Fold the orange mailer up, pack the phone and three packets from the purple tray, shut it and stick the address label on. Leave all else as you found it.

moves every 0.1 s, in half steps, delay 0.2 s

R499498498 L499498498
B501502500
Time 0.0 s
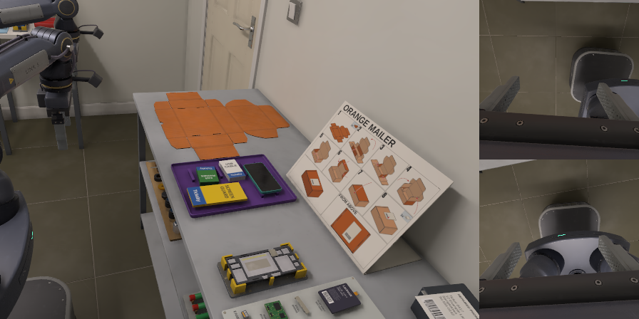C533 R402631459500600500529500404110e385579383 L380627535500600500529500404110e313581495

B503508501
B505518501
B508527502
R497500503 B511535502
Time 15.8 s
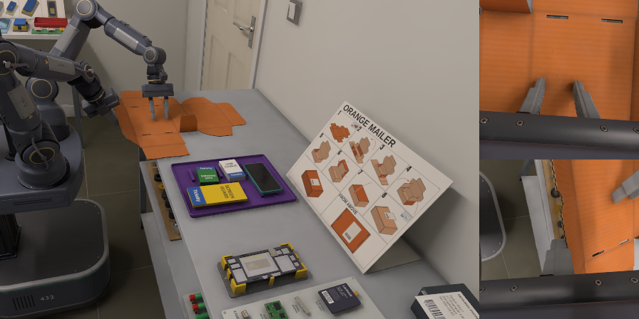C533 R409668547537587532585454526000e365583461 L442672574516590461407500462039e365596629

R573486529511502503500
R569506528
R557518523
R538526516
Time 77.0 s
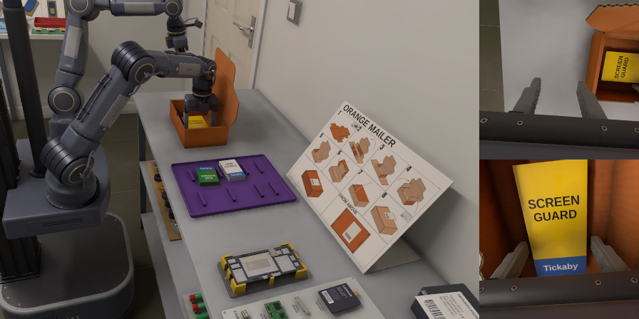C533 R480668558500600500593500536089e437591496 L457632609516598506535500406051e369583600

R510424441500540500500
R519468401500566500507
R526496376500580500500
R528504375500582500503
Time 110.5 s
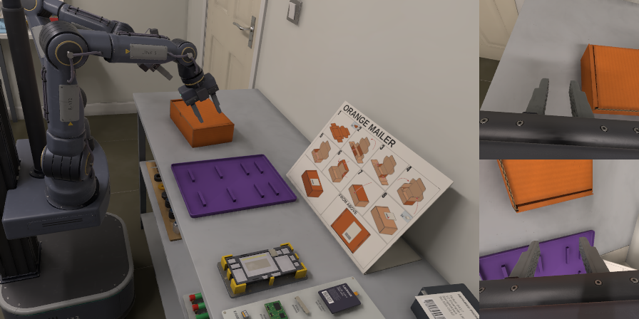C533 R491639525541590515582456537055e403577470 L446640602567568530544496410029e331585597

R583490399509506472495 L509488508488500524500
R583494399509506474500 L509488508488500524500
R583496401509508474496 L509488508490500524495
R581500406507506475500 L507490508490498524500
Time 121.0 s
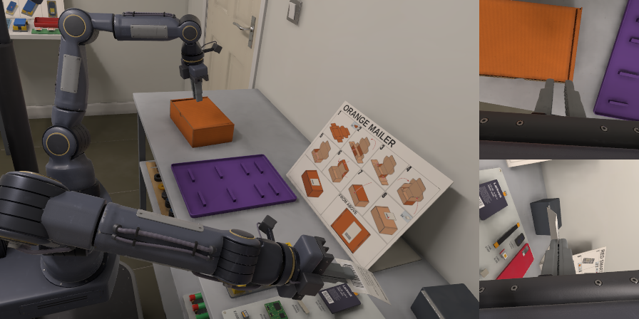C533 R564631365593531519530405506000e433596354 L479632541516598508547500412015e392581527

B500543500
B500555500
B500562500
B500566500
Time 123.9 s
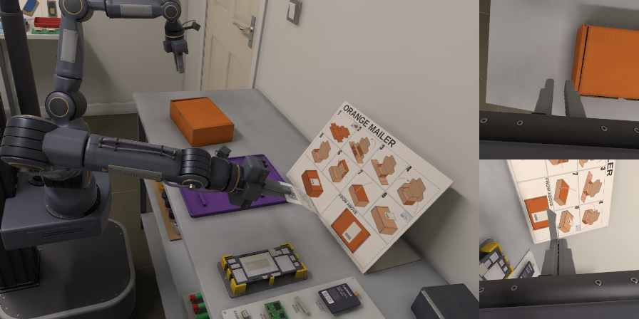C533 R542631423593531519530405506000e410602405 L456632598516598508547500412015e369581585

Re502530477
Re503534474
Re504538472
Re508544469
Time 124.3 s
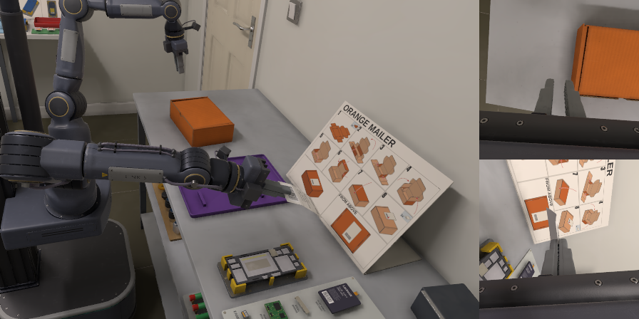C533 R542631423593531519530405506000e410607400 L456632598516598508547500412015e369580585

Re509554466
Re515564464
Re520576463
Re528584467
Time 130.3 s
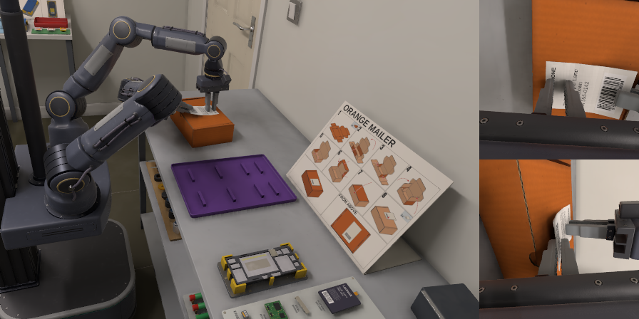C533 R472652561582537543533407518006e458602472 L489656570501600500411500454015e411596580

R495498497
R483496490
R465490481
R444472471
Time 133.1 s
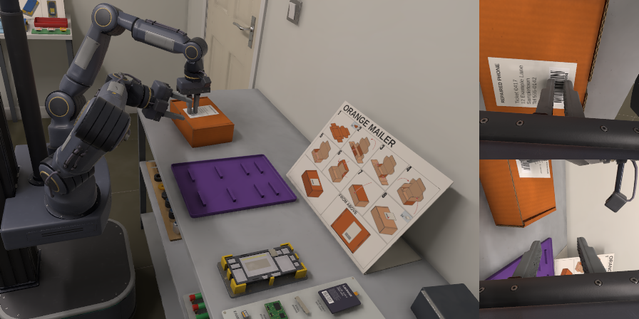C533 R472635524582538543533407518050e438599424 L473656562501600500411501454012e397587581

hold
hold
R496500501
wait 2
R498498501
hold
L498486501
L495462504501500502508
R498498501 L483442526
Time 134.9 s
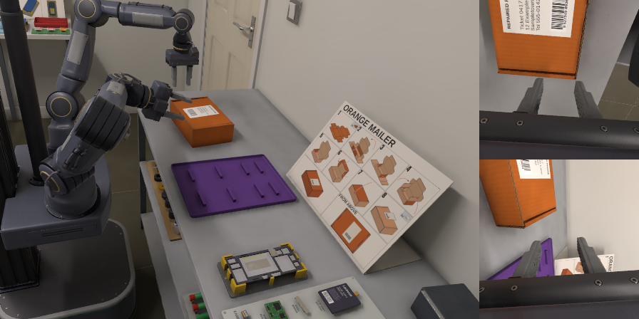C533 R472635525582538543533407518050e437599424 L458639586501600500411501454045e379583588

L459476560
L475486536
L489494514
hold
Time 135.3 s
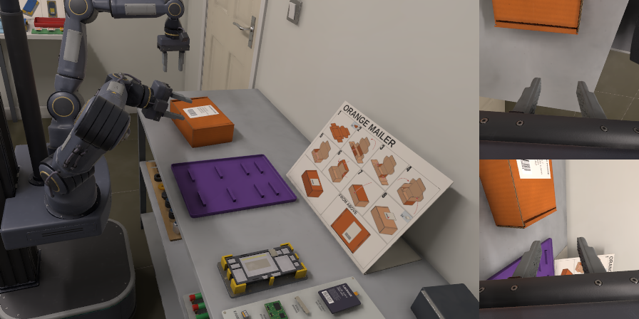C533 R472635525582538543533407518050e437599424 L448633603500600500411500454050e371582590

hold
hold
hold
hold
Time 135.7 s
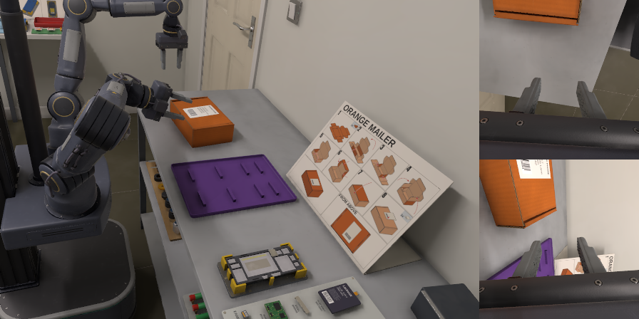C533 R472635525582538543533407518050e437599424 L447632605500600500411500454050e370582590

hold
hold
hold
hold
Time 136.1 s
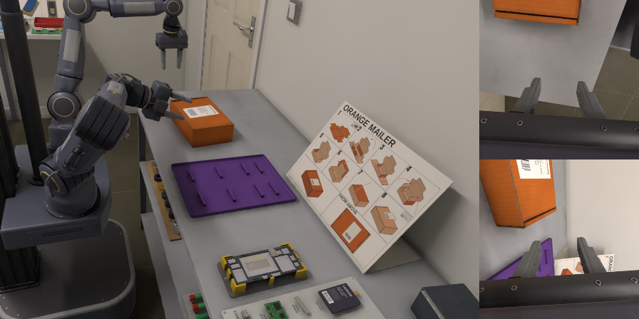C533 R472635525582538543533407518050e437599424 L447632604500600500411500454050e370582590

hold
hold
hold
hold
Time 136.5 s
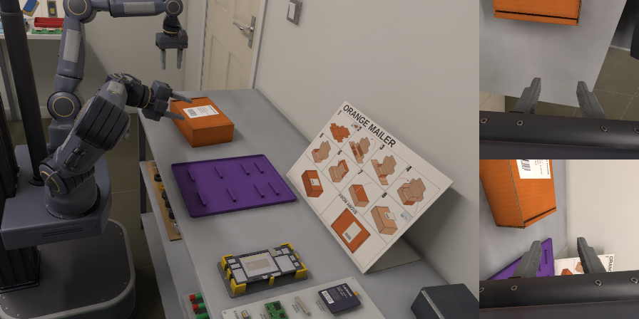C533 R472635525582538543533407518050e437599424 L447632604500600500411500454050e370582590

done
